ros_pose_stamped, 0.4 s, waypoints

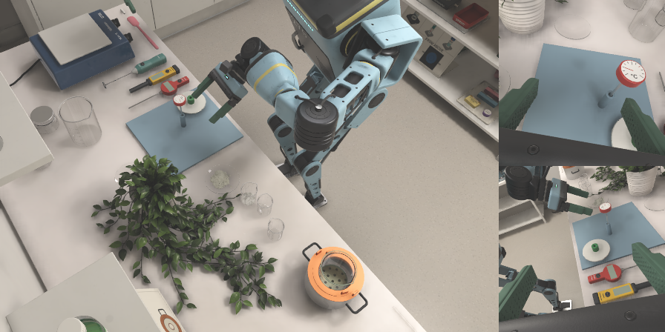R 535 -223 1156, -12 89 -44, 99 9 -8, 110. L 515 112 1025, 80 6 -59, 8 -100 0, 96. Camera 815 905 2022, -27 -47 -84, -89 45 4
right_pose: {position: {x: 0.5347, y: -0.2229, z: 1.1562}, orientation: {x: -0.586, y: -0.612, z: -0.330, w: 0.415}}
right_gripper: {position: 0.1100}
left_pose: {position: {x: 0.5149, y: 0.1118, z: 1.0250}, orientation: {x: -0.891, y: -0.034, z: -0.452, w: 0.018}}
left_gripper: {position: 0.0957}

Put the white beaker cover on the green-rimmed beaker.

right_pose: {position: {x: 0.5344, y: -0.2232, z: 1.1567}, orientation: {x: -0.586, y: -0.612, z: -0.331, w: 0.415}}
left_pose: {position: {x: 0.5014, y: -0.0071, z: 0.9957}, orientation: {x: -0.891, y: 0.021, z: -0.453, w: -0.008}}
